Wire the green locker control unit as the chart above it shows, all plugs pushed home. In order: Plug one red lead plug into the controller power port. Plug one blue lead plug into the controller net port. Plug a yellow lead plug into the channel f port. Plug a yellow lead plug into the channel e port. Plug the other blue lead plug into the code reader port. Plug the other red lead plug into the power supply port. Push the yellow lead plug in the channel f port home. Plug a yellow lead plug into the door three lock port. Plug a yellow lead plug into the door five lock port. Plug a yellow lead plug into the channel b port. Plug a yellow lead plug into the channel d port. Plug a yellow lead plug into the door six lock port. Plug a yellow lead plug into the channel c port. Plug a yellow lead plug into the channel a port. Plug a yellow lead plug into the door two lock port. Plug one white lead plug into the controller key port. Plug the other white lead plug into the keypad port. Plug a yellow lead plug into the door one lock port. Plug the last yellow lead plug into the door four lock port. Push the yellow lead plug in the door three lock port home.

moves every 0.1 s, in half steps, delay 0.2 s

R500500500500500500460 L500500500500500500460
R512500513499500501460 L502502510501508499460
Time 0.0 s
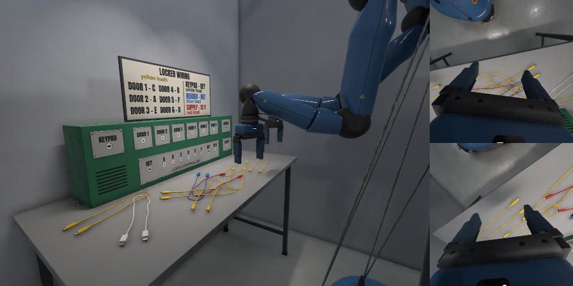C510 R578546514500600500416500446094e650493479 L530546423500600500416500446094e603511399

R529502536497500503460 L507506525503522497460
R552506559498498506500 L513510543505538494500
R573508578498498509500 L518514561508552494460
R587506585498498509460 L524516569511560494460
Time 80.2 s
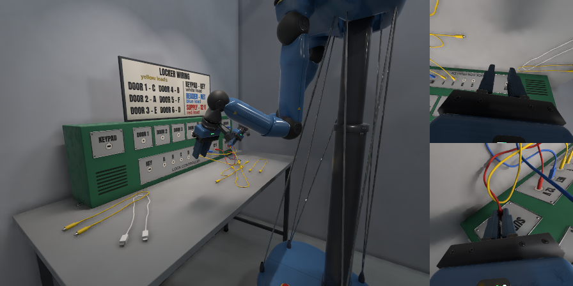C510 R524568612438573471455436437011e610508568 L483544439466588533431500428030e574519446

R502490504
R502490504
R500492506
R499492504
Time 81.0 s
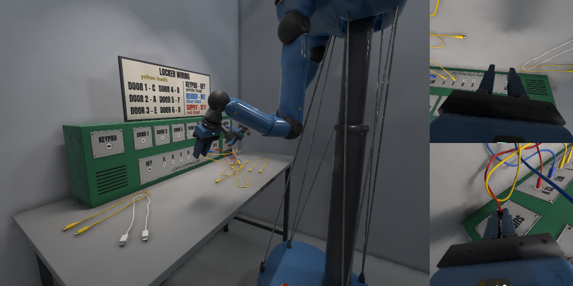C510 R525567613438573470455436437011e610508568 L484544438466588533431500428030e574519446

R474496520
R474496520
R481496515
R492496506
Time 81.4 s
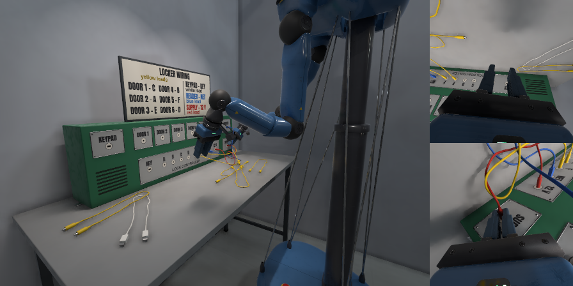C510 R524567613439573469455436437011e608506570 L484544438466588533431500428030e574519446

R501496499
R503496497
hold
hold
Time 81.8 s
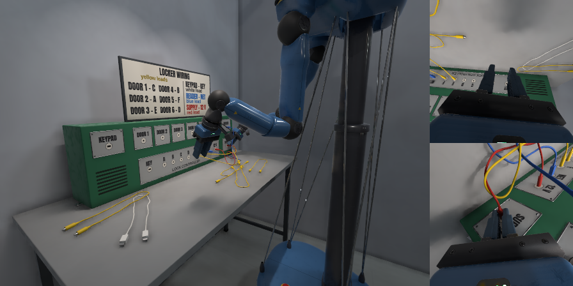C510 R524567613438573471455437437011e609508569 L484544439466588533431500428030e574519446

hold
R501498499500500500500 B500500500
hold
hold
hold
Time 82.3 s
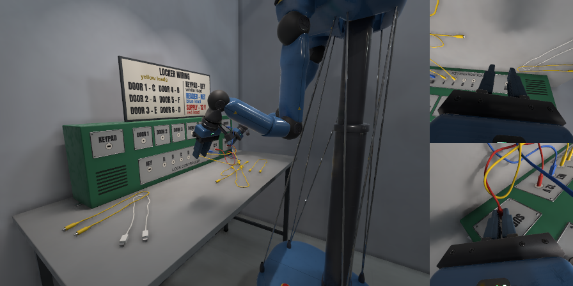C510 R524567613437573472455437437011e609508568 L484544439466588533431500428030e574519446

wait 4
R501498499500500500515
hold
hold
hold
R500500500
hold
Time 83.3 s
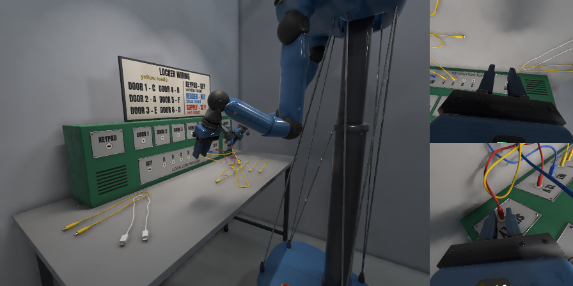C510 R524566613437573472455437437026e609508568 L484544439466588533431500428030e574519446

hold
hold
R527484497499500501504
R557472489
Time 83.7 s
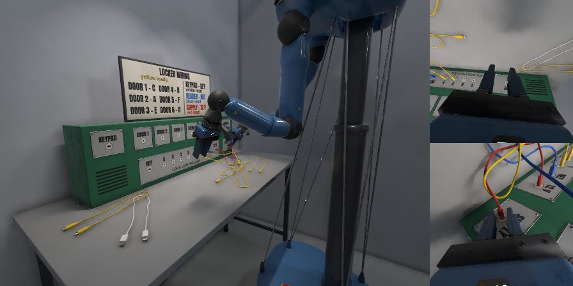C510 R524567613437573472455437437026e609508568 L484544439466588533431500428030e574519446

R588478473
R608492454
R614500438
R612500425500498500500
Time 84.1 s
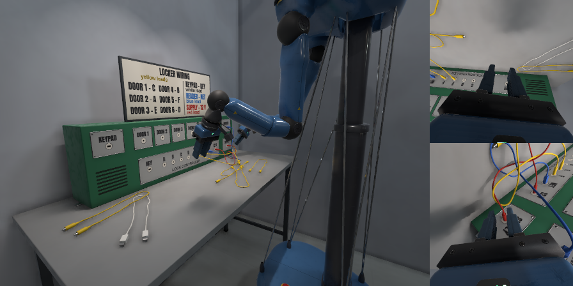C510 R541562608437572472455436437030e621515557 L484544439466588533431500428030e574519446

R597492415501496496500
R575480403501492487500
R525458402505488470500
R477442408512484457500
